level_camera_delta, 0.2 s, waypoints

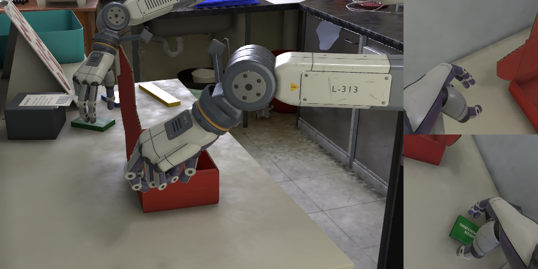R -243 492 1300, 0 100 0, -40 0 -91, 74, tips 15 3 125, 23 91 126, 6 91 125, -10 41 66, -22 39 60. L -58 405 783, -8 93 36, 97 -1 24, 46, tips 14 -17 124, 24 -77 125, 6 -78 125, -10 -40 66, -22 -39 59. Base. Camera 1311, 0 39 92, 100 0 0

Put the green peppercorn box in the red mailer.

R500503499500500500499t500501500i500498500m500498500r500500500l501500500 L500500500500500500499t500500500i500500500m500500500r500499500l500500500 B500500500
